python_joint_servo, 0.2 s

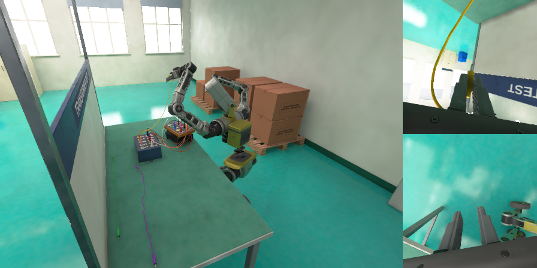R joints 139 47 -117 83 108 -109 -76, 451 -338 262, 6 -20 -98, -97 -26 0, 24. L joints 147 45 -71 88 75 -113 42, 384 293 550, 87 21 -44, -21 98 4, 10. Torso joints 269. Base. Camera -777 1205 858, 60 -66 -46, -73 -68 2
right.servo_j([2.433, 0.823, -2.033, 1.447, 1.890, -1.896, -1.333])
right.gripper.move(0.024)
left.servo_j([2.570, 0.785, -1.238, 1.531, 1.316, -1.964, 0.732])
left.gripper.move(0.010)
torso.move(0.269)
base.move(0.000, 0.000, 0.000)

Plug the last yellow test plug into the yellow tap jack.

right.servo_j([2.433, 0.823, -2.033, 1.448, 1.890, -1.896, -1.333])
left.servo_j([2.586, 0.734, -1.293, 1.604, 1.471, -1.900, 1.062])
left.gripper.move(0.000)
